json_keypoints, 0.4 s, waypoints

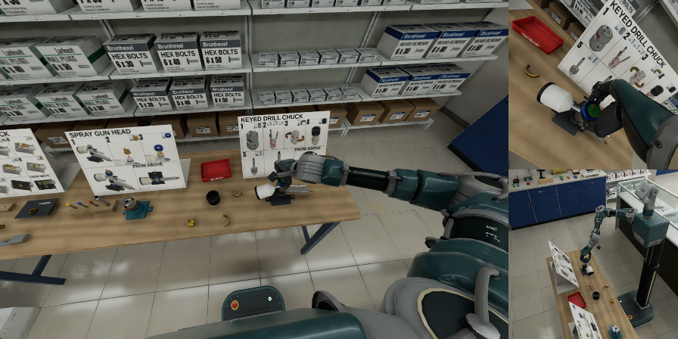R 486 -183 148, -1 0 -100, 99 10 -1, 37, tips 15 21 124, 24 72 125, 6 74 125, -10 41 58, -21 40 53. Base. Head -8 52. Camera 126 -16 711, 61 -8 -79, -14 -99 0
{"arm": {"points": [488.1, -183.0, 268.4, 457.9, -186.2, 148.9, 514.8, -180.4, 148.0], "thumb": [15.4, 21.0, 124.2], "index": [24.4, 72.3, 125.0], "middle": [5.8, 74.0, 125.0], "ring": [-9.6, 40.6, 58.4], "little": [-21.1, 39.6, 52.9]}, "base": [0.0, 0.0, 0.000], "head": [-0.140, 0.908]}

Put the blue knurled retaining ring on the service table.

{"arm": {"points": [487.1, -182.9, 269.1, 470.5, -196.7, 149.1, 502.3, -168.9, 149.0], "thumb": [17.3, 45.9, 117.3], "index": [22.0, 61.6, 122.1], "middle": [5.5, 61.3, 121.1], "ring": [-10.6, 42.1, 56.3], "little": [-21.0, 40.5, 51.6]}}
